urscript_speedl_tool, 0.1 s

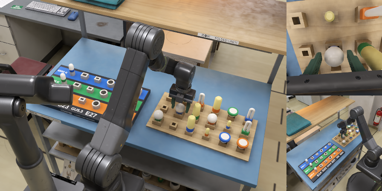R 185 1078 990, 0 100 0, 91 0 -41, 59. Base. Camera 1997, 1 71 70, 100 -1 0

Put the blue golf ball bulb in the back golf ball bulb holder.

speedl(in_tool([0.002, -0.002, 0.014, 0.00, -0.02, 0.00]), a=5)
rq_move(211)
set_base([0.000, 0.000, 0.00])
